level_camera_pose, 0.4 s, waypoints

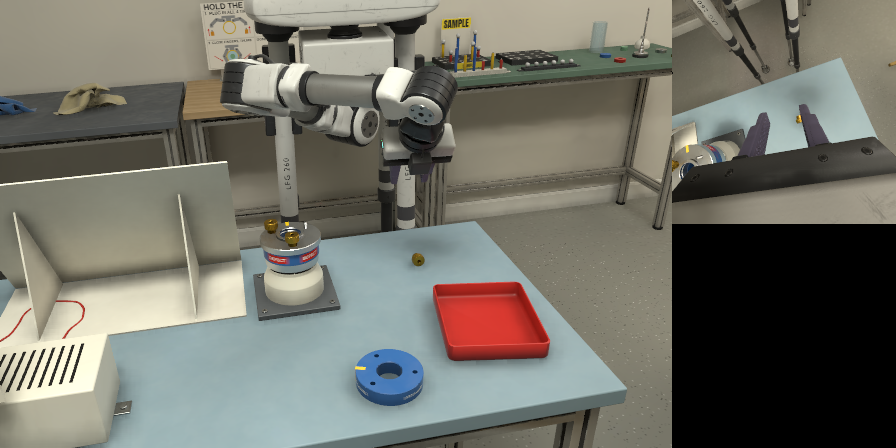R 112 398 973, -5 79 61, 100 0 8, 42. Base. Camera 588, -2 45 89, 100 4 0
R528599493495579561600500508042 B500500500

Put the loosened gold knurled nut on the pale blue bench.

R534635495484570569597500523042
